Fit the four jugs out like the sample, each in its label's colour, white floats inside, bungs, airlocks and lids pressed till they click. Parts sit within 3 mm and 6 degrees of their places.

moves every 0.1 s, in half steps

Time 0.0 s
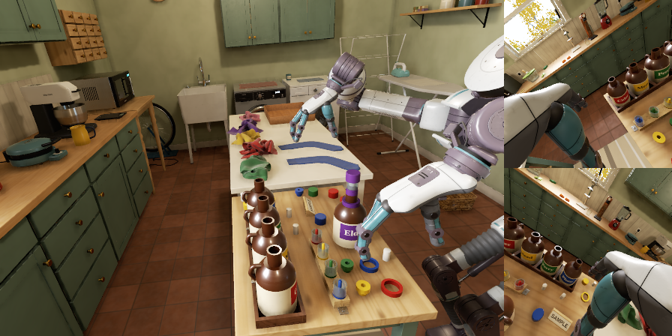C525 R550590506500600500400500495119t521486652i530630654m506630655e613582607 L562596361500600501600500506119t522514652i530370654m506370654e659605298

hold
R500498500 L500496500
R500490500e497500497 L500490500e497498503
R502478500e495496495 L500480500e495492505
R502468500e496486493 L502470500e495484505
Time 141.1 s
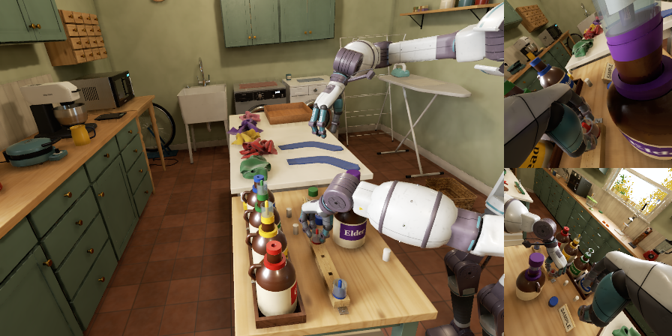C525 R560586506499600499416499445041t522527653i534589655m509588654e646538617 L541660451500600500555500417026t522467653i534419655m509421654e646606364

L500464500t502474492
L498432499m499513495e484474483
L494406493t502473492i498514496
L486392483t502471491i498515495m500514495
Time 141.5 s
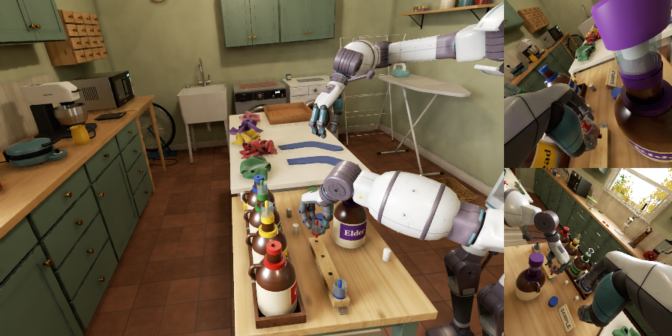C525 R560586506499600499416498445041t522527653i534589655m509588654e646537617 L540648450500600500555500417026t522467653i533419655m508422654e643601361

L478394468t503468490i498517495m500515494
L471400453t503468489
L462404443
L456414434
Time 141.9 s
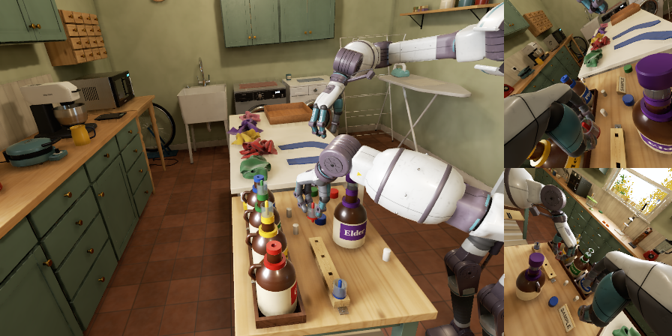C525 R560586506499600499416499445041t522527653i534589655m509588654e646538617 L535627442500600500555500417025t521467653i534420655m509422654e638593356

L453420429
L450426425
L447432422
L444440418
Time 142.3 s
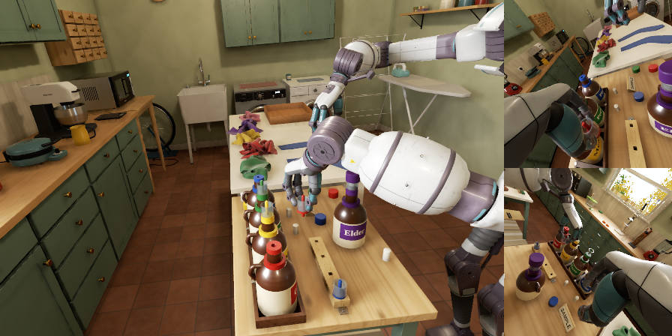C525 R560586506499600499416499445041t522527653i534589655m509588654e646538617 L525612427500600501555501416025t521467653i534420655m509421654e633583353

L441444415
L441452411
L438460408
L441476411
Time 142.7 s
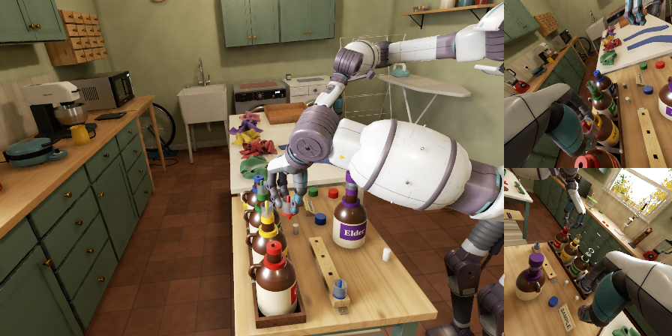C525 R560586506499600499416499445041t522527653i534589655m509588654e646538617 L513602409500600501555501417025t521467653i534420655m509421654e627574352

L444492416
L454512433
L469528456
L485532479
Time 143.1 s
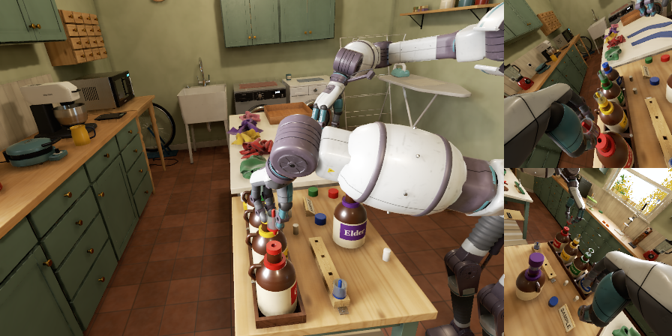C525 R560586506499600499416499445041t522527653i534589655m509588654e646538617 L503603395501600502555501416025t521467653i534420655m509421654e623568355

L494524493
L500512498
hold
L500504500
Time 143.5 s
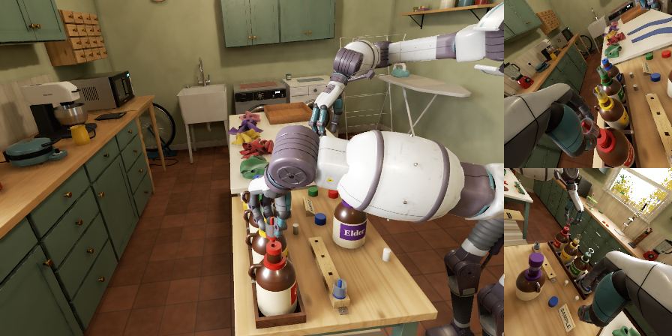C525 R560586506499600499416499445041t522527653i534589655m509588654e646538617 L503606394500600501555501417025t521467653i534420655m509421654e623569355

hold
hold
hold
hold
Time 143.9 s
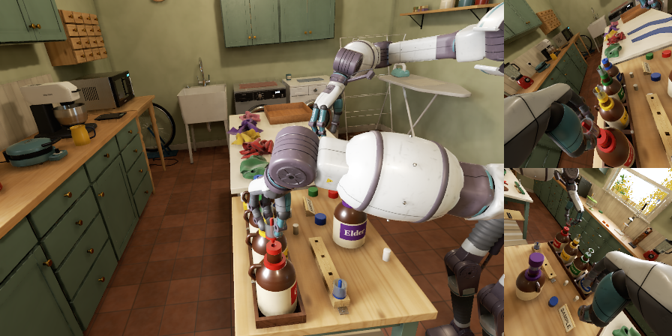C525 R560586506499600499416499445041t522527653i534589655m509588654e646538617 L502607394500600501555501417025t521467653i534420655m509421654e623569355

L502504500502500500500
L502510500
L502514500502500501500
L500514500
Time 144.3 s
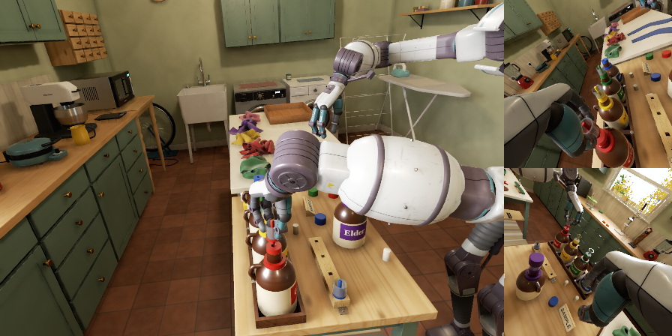C525 R560586506499600499416499445041t522527653i534589655m509588654e646538617 L503608394500600502555502417025t521467653i534420655m509421654e623570355

L500514500
L500512500
L500510500
L500508500
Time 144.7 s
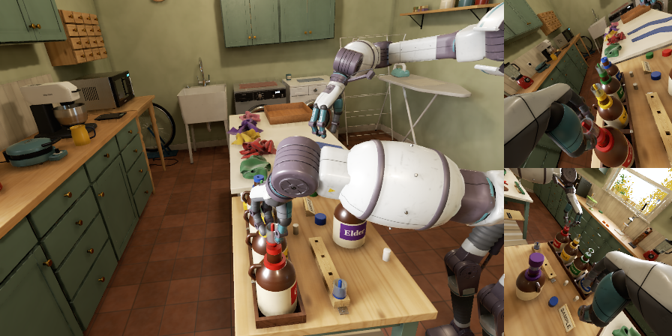C525 R560586506499600499416499445041t522527653i534589655m509588654e646538617 L503611394499600502555502417025t521467653i534420655m509421654e624571356

hold
hold
hold
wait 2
L500510500
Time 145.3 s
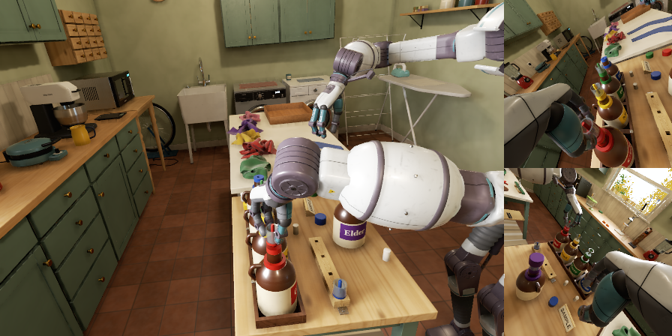C525 R560586506499600499416499445041t522527653i534589655m509588654e646538617 L503611394499600502555502417025t521467653i534420655m509421654e624572356

L500522500
L500530500
L500528500i497518494e502504500
L500532500
